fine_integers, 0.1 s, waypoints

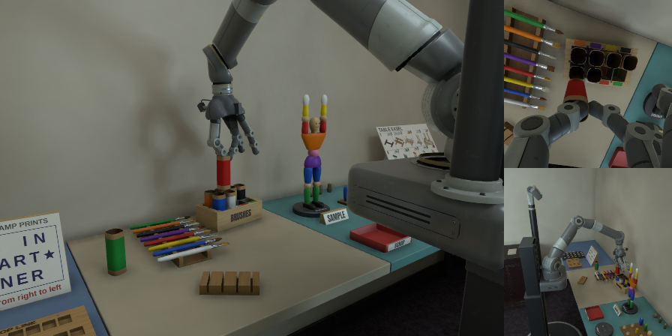R 655 173 233, 3 -8 -100, 37 -93 9, 0, tips 0 -11 175, 30 95 176, 0 8 177, -30 96 176. Base. Camera -312 593 403, 87 -45 -20, -46 -89 0
65545,17331,23273,30009,5749,271,0,0,-1079,17533,3034,9461,17640,0,848,17733,-3034,9568,17623,0,0,0

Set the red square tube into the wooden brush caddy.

68523,12246,23658,30131,5161,253,0,0,101,17031,3034,9505,17615,0,-1022,16836,-3034,9556,17632,108,1,3
